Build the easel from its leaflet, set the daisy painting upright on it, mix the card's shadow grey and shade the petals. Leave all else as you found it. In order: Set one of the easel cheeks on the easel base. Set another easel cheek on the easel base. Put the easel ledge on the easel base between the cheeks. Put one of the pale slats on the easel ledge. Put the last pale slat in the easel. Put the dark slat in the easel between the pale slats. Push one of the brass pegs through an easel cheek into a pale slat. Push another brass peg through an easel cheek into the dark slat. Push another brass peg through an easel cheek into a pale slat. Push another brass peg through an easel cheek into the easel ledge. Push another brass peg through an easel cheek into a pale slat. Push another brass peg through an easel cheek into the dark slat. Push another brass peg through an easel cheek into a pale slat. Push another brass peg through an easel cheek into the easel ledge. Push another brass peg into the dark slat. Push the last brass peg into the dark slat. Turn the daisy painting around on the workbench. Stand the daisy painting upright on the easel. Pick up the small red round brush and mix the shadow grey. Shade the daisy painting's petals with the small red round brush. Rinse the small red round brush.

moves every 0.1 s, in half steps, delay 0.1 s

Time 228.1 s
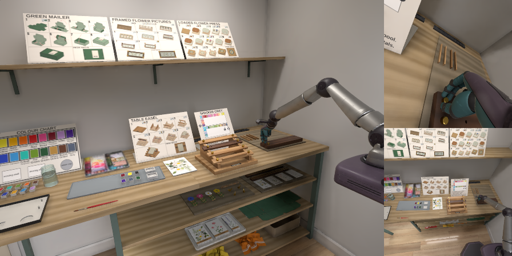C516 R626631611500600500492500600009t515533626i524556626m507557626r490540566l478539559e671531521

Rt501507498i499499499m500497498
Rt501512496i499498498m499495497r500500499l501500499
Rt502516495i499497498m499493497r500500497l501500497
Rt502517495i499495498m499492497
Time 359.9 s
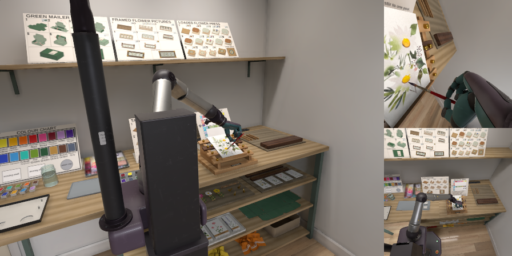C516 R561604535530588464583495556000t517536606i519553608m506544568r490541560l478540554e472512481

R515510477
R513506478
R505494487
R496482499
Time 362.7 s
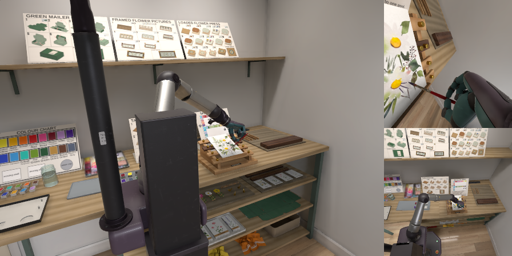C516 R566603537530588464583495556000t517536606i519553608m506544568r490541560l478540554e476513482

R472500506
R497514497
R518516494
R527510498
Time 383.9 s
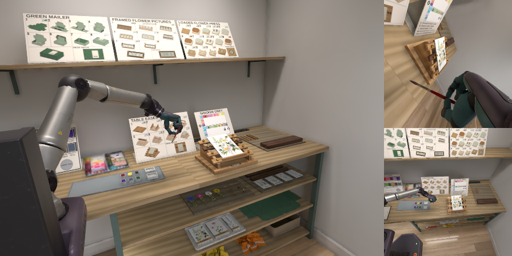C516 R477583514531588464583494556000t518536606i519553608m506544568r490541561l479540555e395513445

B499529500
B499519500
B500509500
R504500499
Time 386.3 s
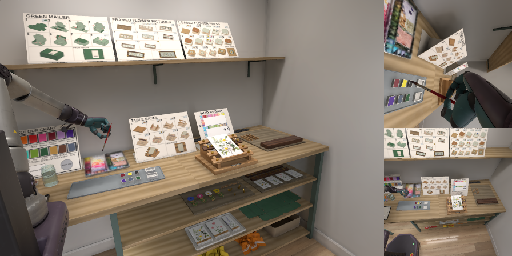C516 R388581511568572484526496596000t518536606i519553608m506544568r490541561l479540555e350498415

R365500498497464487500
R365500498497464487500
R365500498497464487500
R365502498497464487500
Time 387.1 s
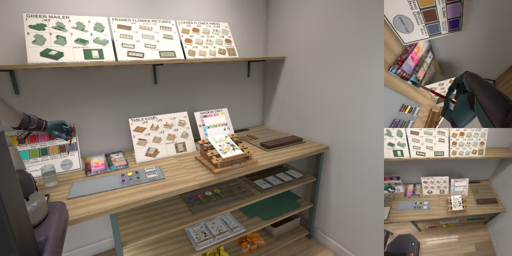C516 R341581512579559514483499599000t518536606i519553608m506544568r490541561l479540555e337501407

R369502499503464486500
R377510499503466488500
R408530498502474492500
R449550499501486496500
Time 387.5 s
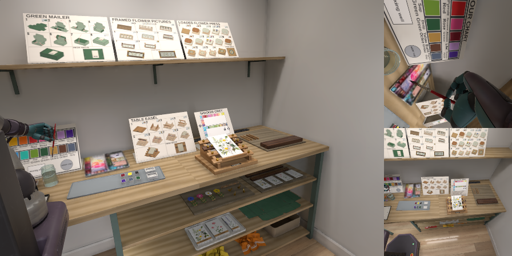C516 R318582512579552532463500593000t518536606i519553608m506544568r490541561l479540555e329505406

R482546498500494498500
hold
hold
hold
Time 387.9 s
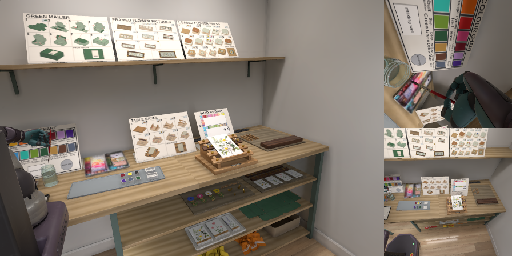C516 R314589512579551535459500591000t518536606i519553608m506544568r490541561l479540555e324509407

hold
hold
hold
R504498501
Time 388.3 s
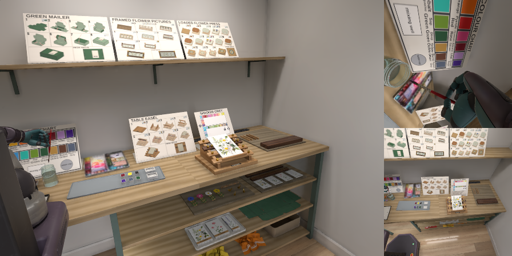C516 R314589512578551535459500591000t518536606i519553608m506544568r490541561l479540555e324509407

R506498501
hold
hold
hold
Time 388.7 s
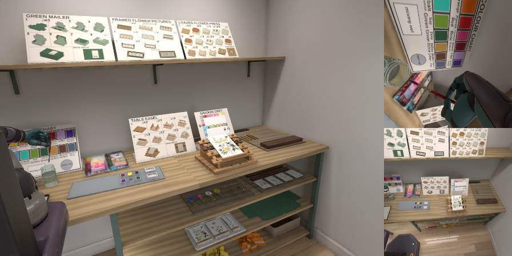C516 R314589513578551535459500591000t518536606i519553608m506544568r490541561l479540555e324509407

R502520498502500498500
R498542500503500497500e479524512
R493564496
R487570495
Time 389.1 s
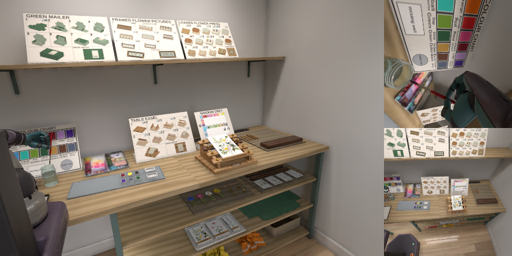C516 R314593513579550536459500591000t518536606i519553608m506544568r490541561l479540555e323511407

R485574493
R485574493500498500500
R486562497t499502500i500496498
R487546503
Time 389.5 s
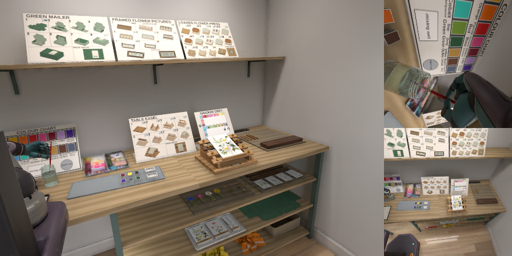C516 R311606512579549536459500591000t518536606i519553608m506544568r490541561l479540555e317518410

R488534509
R488528509
R488520497
R488508481
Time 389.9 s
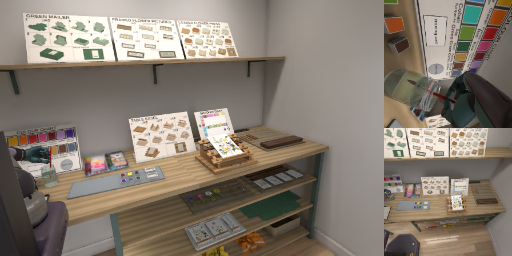C516 R309612513579549536459500591000t517536607i519553608m506544567r490541561l479540555e313523412

R501502469
R515498469
R529498482
R531498499
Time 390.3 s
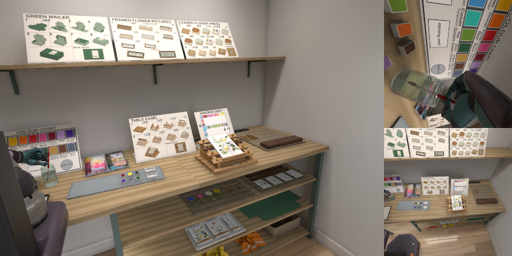C516 R309613509579549536458500591000t517536607i519553608m506544567r490541561l479540555e312523410

R523498517
R507498530
R489498528
R478500517
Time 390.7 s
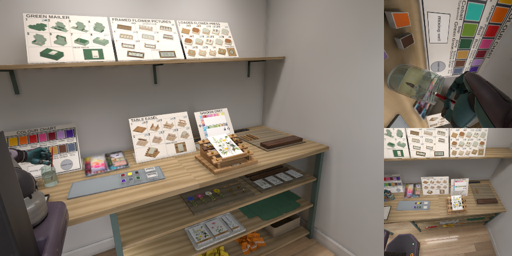C516 R311613512579549536459500591000t517536607i519553608m506544567r490541561l479540555e313523411

R476498497
R480498479
R497498469
R515498469
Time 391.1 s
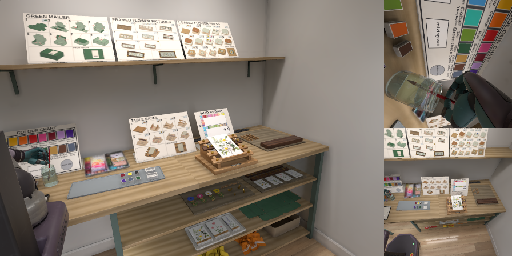C516 R307613511579549536458500591000t517536607i519553608m506544567r490541561l479540555e312524412

R529498482
R531498499
R522498519
R507500530
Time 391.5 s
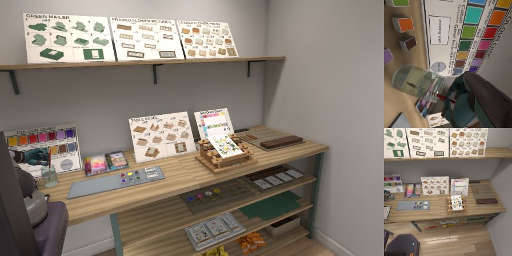C516 R311613509579549536458500591000t517536607i519553608m506544567r490541561l479540555e312522409

R489500528
R478498516
R476498497e499508506
R482498480e499500496
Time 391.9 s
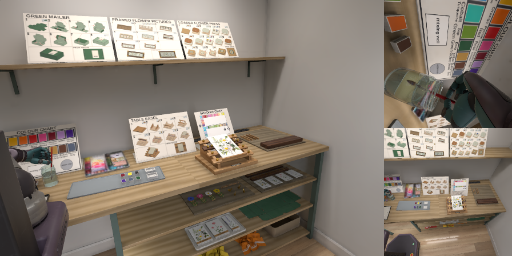C516 R309613513579549536459500591000t517536607i519553608m506544567r490541561l479540555e312524412

R499498469
R513498468
R527498481
R531498499
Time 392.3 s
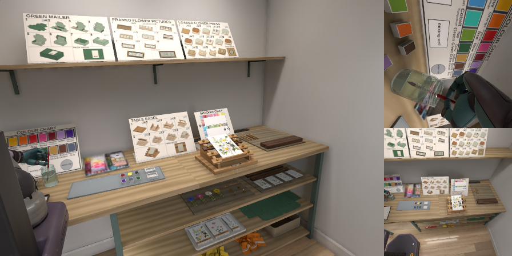C516 R309613509579549536458500591000t517536607i519553608m506544567r490541561l479540555e313523410

R523498517
R507498530
R489500528
R478500517
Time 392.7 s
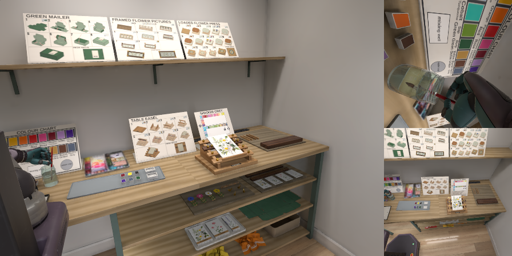C516 R311613512579549536458500591000t517536607i519553608m506544567r490541561l479540555e313523411

R476498497
R480498479
R497498469
R515498469
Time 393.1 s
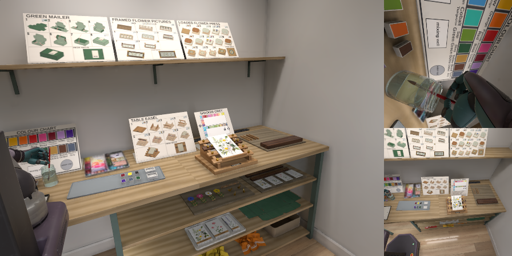C516 R307613511579549536458500591000t517536607i519553608m506544567r490541561l479540555e312524412

R529498482
R531498499
R522498519
R507498530
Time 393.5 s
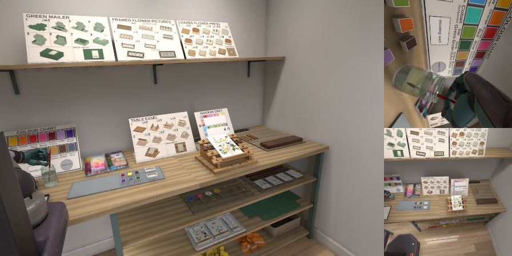C516 R311613509579549536458500591000t517536607i519553608m506544567r490541561l479540555e313522409

R489498528
R478500517
R476498497
R482498480
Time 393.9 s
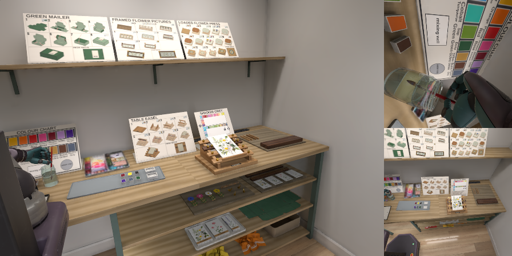C516 R309613513579549536459500591000t517536607i519553608m506544567r490541561l479540555e313524412

R497498469
R515498469
R529498482
R531498499
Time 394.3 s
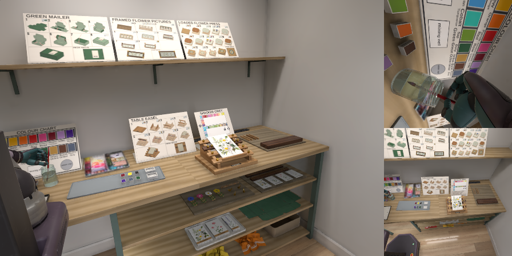C516 R309613509579549536458500591000t517536607i519553608m506544567r490541561l479540555e312523410

R523498517
R507500530
R489500528
R478500517
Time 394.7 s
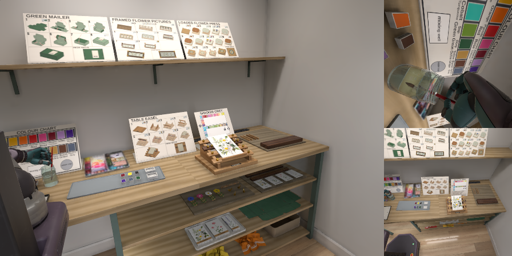C516 R311613512579549536459500591000t517536607i519553608m506544567r490541561l479540555e313523411

R474496496
R482498480
R497498469
R515498469e503486486
